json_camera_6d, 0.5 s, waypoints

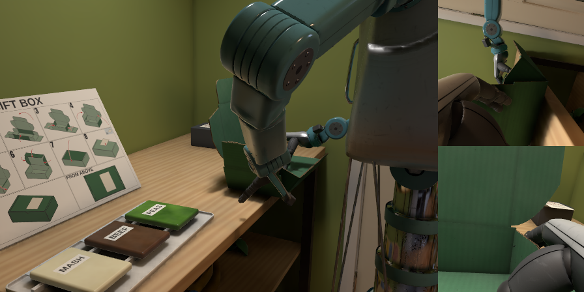R 172 47 1283, -61 79 -1, -59 -44 68, 96, tips 23 -13 122, 21 98 126, 4 106 125. L 87 88 942, -36 59 72, -56 49 -67, 96, tips 15 12 123, 21 -105 124, 3 -107 125. Base. Camera 1181, 0 -97 -24
{"right": {"position": [0.172, 0.047, 1.283], "rotation": [-0.528, -0.421, -0.737, -0.590, -0.442, 0.675], "gripper": 0.096, "thumb": [0.023, -0.013, 0.122], "index": [0.021, 0.098, 0.126], "middle": [0.004, 0.106, 0.125]}, "left": {"position": [0.087, 0.088, 0.942], "rotation": [0.747, 0.647, -0.150, -0.557, 0.487, -0.673], "gripper": 0.096, "thumb": [0.015, 0.012, 0.123], "index": [0.021, -0.105, 0.124], "middle": [0.003, -0.107, 0.125]}, "base": [0.000, 0.000, 0.000]}

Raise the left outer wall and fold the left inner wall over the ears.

{"right": {"position": [0.173, 0.054, 1.283], "rotation": [-0.519, -0.405, -0.753, -0.599, -0.456, 0.659], "gripper": 0.085, "thumb": [0.012, -0.007, 0.122], "index": [0.022, 0.091, 0.128], "middle": [0.004, 0.106, 0.125]}, "left": {"position": [0.075, 0.083, 0.946], "rotation": [0.748, 0.646, -0.153, -0.558, 0.487, -0.672], "gripper": 0.096, "thumb": [0.016, 0.013, 0.123], "index": [0.021, -0.105, 0.124], "middle": [0.003, -0.108, 0.125]}, "base": [0.000, 0.000, 0.000]}
